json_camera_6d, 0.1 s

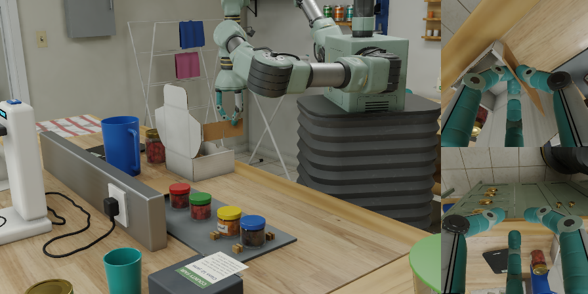R 49 -309 1904, 3 96 28, 6 27 -96, 28, tips 0 -22 146, 19 11 146, -19 11 146. L 35 -79 1466, 3 96 27, 42 23 -88, 1, tips 0 10 147, 6 -4 146, -6 -4 146. Base. Camera 508, -3 -96 -28
{"right": {"position": [0.049, -0.309, 1.904], "rotation": [0.997, -0.048, 0.052, 0.064, 0.273, -0.960], "gripper": 0.028, "thumb": [0.000, -0.022, 0.146], "index": [0.019, 0.011, 0.146], "middle": [-0.019, 0.011, 0.146]}, "left": {"position": [0.035, -0.079, 1.466], "rotation": [0.906, -0.142, 0.398, 0.422, 0.232, -0.877], "gripper": 0.001, "thumb": [0.000, 0.010, 0.147], "index": [0.006, -0.004, 0.146], "middle": [-0.006, -0.004, 0.146]}, "base": [0.000, 0.000, 0.000]}

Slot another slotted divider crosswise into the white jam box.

{"right": {"position": [0.049, -0.309, 1.904], "rotation": [0.997, -0.048, 0.052, 0.063, 0.272, -0.960], "gripper": 0.028, "thumb": [0.000, -0.022, 0.146], "index": [0.019, 0.011, 0.146], "middle": [-0.019, 0.011, 0.146]}, "left": {"position": [-0.004, -0.088, 1.512], "rotation": [0.839, -0.174, 0.515, 0.543, 0.218, -0.811], "gripper": 0.000, "thumb": [0.000, 0.001, 0.142], "index": [-0.004, 0.003, 0.139], "middle": [0.005, 0.003, 0.140]}, "base": [0.000, 0.000, 0.000]}
